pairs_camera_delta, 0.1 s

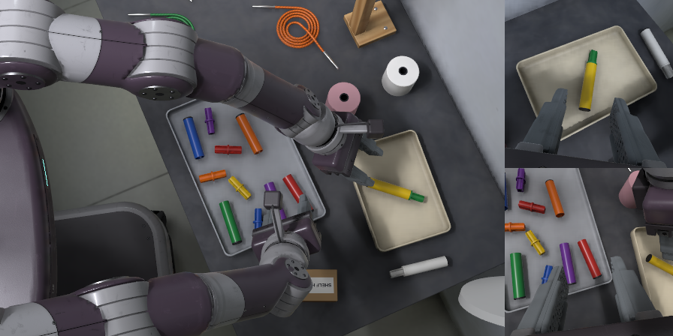R 60 69 1226, 8 -42 91, 91 -33 -23, 46. L 199 -4 1293, 61 37 70, -31 93 -22, 45. Base. Camera 1370, 0 -23 -97

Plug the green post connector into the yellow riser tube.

done
